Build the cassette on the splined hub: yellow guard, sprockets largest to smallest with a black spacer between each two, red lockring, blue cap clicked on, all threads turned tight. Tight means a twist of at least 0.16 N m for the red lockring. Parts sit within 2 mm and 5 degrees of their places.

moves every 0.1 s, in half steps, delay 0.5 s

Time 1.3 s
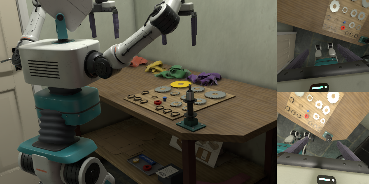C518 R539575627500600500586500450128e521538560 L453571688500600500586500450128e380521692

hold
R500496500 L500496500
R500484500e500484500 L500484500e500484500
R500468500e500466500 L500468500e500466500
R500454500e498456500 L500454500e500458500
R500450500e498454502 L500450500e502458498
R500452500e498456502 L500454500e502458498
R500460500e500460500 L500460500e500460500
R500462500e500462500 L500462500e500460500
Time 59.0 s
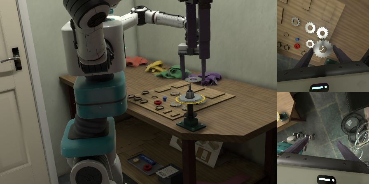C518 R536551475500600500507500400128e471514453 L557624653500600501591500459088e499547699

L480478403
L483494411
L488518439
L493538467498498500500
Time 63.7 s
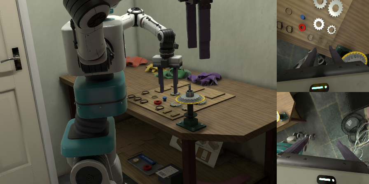C518 R536551475500600500507500400128e471514452 L525635640499600501591501459049e492550703

L490516517
L499504506
hold
hold
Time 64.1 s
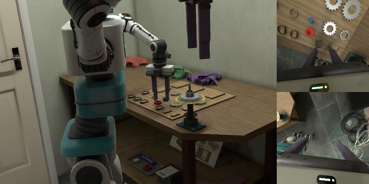C518 R536551475500600500507500400128e471513452 L517649653499600500591501459050e477557710

L500516500
L500530500
L500532500
L500526500
L500514500
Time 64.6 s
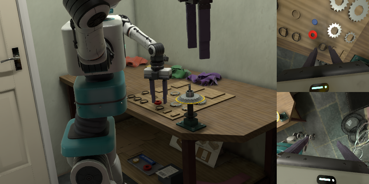C518 R536551475500600500507500400128e471513452 L515652657500600500591500459050e472558712

hold
L500500500
L500500500500500500480
hold
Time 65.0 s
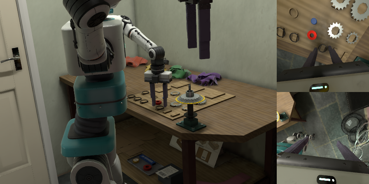C518 R536551475500600500507500400128e471513452 L515657657499600501591501459050e474560711

hold
hold
hold
hold
hold
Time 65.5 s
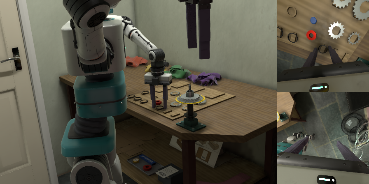C518 R536551475500600500507500400128e471513452 L515659657500600500591501459050e474560711

hold
L503466494
L511432485
Re500500502 L523422466e527472493
L535424444e562466482
L541426432e581464470
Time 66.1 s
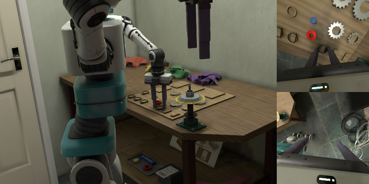C518 R536551475500600500507500400128e471513452 L515659657499600501591501459039e474560711

L543428427e583464462
L545430429e578460456
L545430429e571458451
L545430427
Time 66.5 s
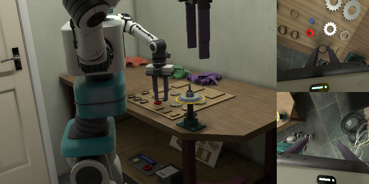C518 R536551475500600500507500400128e471513453 L519645651500600500591500459039e476557711

L545432427
L547434427
L547440425
L547462425
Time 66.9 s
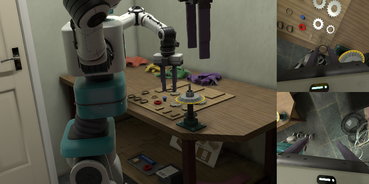C518 R536551475500600500507500400128e471514453 L528629635499600501591501459039e494548702

L543488431e546486435
L531516451e533500452
L519536472e521514474
L509546489e511520491
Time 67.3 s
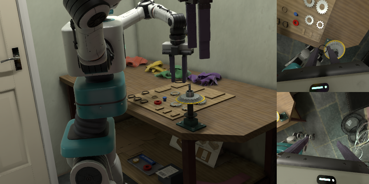C518 R536551475500600500507500400128e471514453 L538614619499600501591501459039e508540689

L502546498
L500528502
L500510502
hold
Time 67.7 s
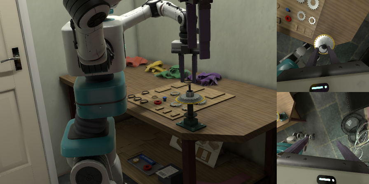C518 R536551474500600500507500400128e471513453 L546613605499600501591502459039e518536675

hold
L500504500
L500508500
L500514500
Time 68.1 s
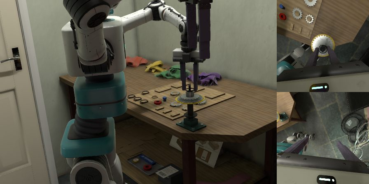C518 R536551475500600500507500400128e471514453 L547621605499600501591501459039e520540673

L500518500
L500524500
L500524500
L500514500
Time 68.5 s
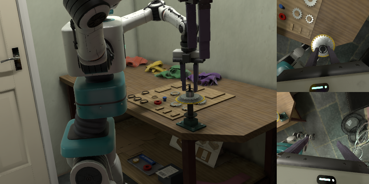C518 R536551475500600500507500400128e471514453 L547621605499600501591501459039e520541674

hold
hold
hold
L500500500500500500510
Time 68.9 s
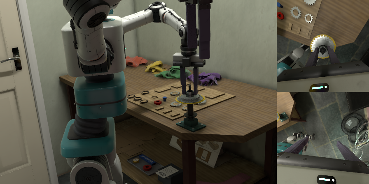C518 R536551475500600500507500400128e471514453 L547625605499600501591501459039e521543673

hold
hold
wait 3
L500484500
L500454500
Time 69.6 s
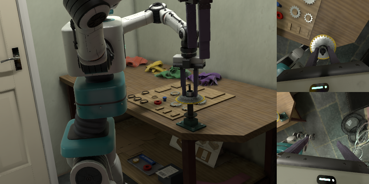C518 R536551475500600500507500400128e471514453 L547627605499600501591501459042e521544673

L500434504500500500539
L503430508e486464505
L506444520
L512468539
L518496559
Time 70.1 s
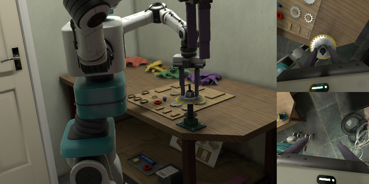C518 R536551475500600500507500400128e471514453 L546627605499600501591501459049e521543673

L522518576
L523540584
L522556582
L524562580e474528537
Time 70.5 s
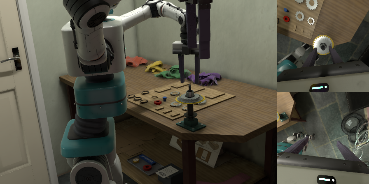C518 R536551475500600500507500400128e471514453 L547612607500600501591500459063e518537676

L524562580e473524533
L522564578
L524564578
L524564578
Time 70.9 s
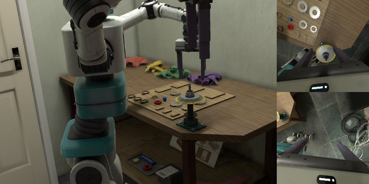C518 R536551475500600500507500400128e471514453 L552615623499600500591501459088e512541686

L522562578
L522562578
L522560576e491524509
L519552566e494518505
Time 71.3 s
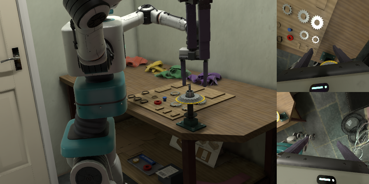C518 R536551475500600500507500400128e471514453 L557629640499600500591501459088e506548693

L515540551e498514502
L509524531
hold
hold
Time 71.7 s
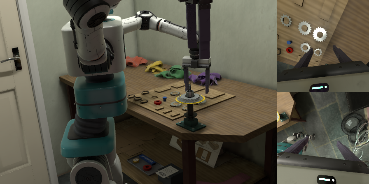C518 R536551475500600500507500400128e471514453 L563643658499600500591501459088e502555697

hold
L500500500
L500504500
L500516500
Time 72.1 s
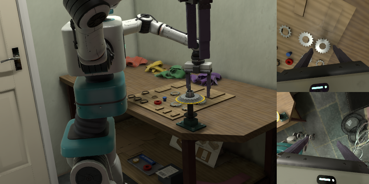C518 R536551475500600500507500400128e471514453 L566652669499600500591501459088e502558697

L500528500
L500532500
L500528500
L500514500
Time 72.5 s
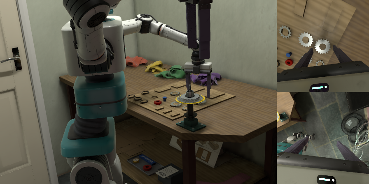C518 R536551475500600500507500400128e471514453 L566652669499600501591501459088e502558697

L500504500
hold
L500500500500500500482
hold
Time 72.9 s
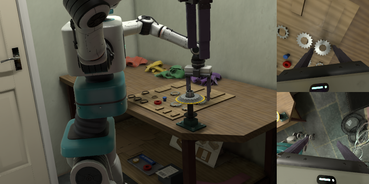C518 R536551475500600500507500400128e471514453 L566656669499600501591501459088e503561697

hold
hold
hold
hold
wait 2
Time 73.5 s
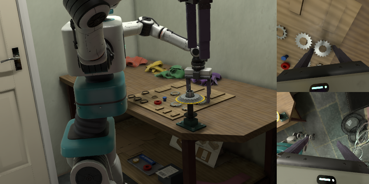C518 R536551475500600500507500400128e471514453 L566659669499600501591501459088e503562696

L499468494
L497436486
L488422465
L480424442e498462500
L479428428e509462491
L478432424e511468489
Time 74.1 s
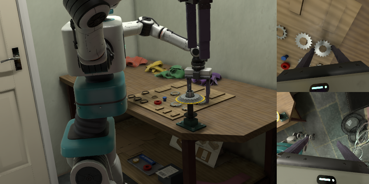C518 R536551475500600500507500400128e471514453 L566659669499600501591501459080e503562696

L478432422e513470487
L478432422e516468482
L478434424
L478432422
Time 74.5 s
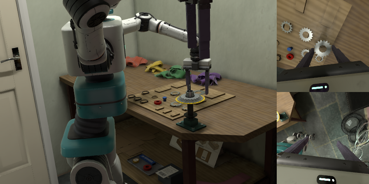C518 R536551475500600500507500400128e471514453 L564646664500600501591500459080e501555698

L476434420
L476440418
L475454412e532468455
L475472408e535472448
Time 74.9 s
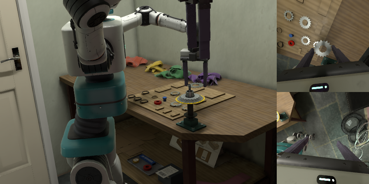C518 R536551475500600500507500400128e471513453 L558628645500600501591501459080e504548695

L475488412e535482446
L478502424e531490451
L485522449
L493538473
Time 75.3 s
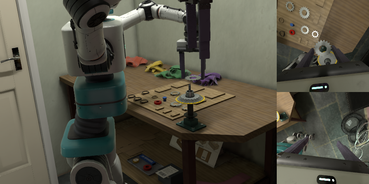C518 R536551475500600500507500400128e471514453 L553614627500600501591501459080e510541688

L497546490
L500544498
L500526500
L500508500
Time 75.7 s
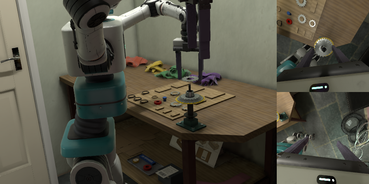C518 R536551475500600500507500400128e471514453 L547611608499600501591501459080e517536676

hold
hold
L500504502
L500508500
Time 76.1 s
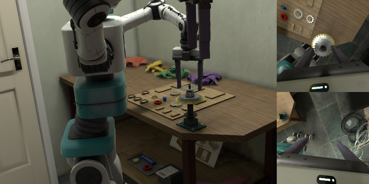C518 R536551475500600500507500400128e471514453 L546620604499600501591501459080e520540673

L500514500
L500518500
L502522500
L500522500
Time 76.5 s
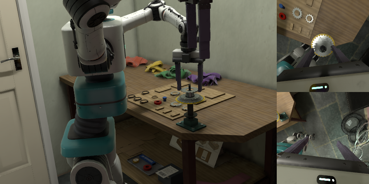C518 R536551475500600500507500400128e471514453 L546621604499600501591501459080e520541673

L500514500
hold
hold
hold
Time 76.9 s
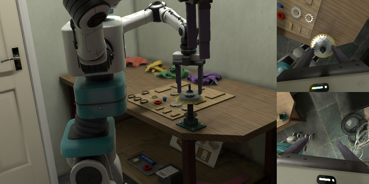C518 R536551475500600500507500400128e471514453 L546624604499600501591501459080e521542673

L500500500500500500510
hold
hold
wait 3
L500482500
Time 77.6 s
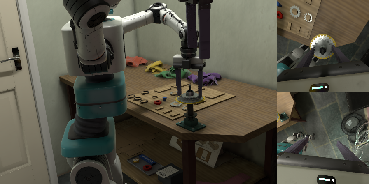C518 R536551475500600500507500400128e471514453 L546627604499600501591501459080e521544673

L500454500
L498434502e488464503
L497430506e486460503
L490444517
